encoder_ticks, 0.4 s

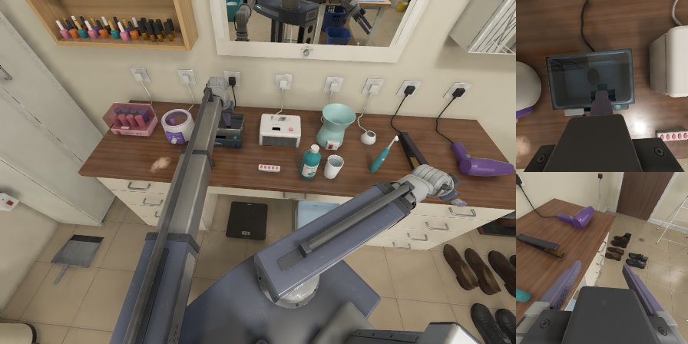R joints 101 3 9 -20 -38 25, -114 -749 210, -36 -73 -59, -90 44 0, 80. L joints -42 205 228 1 -76 -3, 706 -437 120, 17 -18 -97, -71 -71 1, 0. Torso joints 641. Camera 15 -49 802, 45 -37 -81, -64 -77 0
3197,3,9,1823,1610,2330,80,1565,205,228,2060,1188,2018,0,641

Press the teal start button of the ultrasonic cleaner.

3197,3,9,1823,1610,2330,80,1558,191,214,2055,1230,2026,0,641
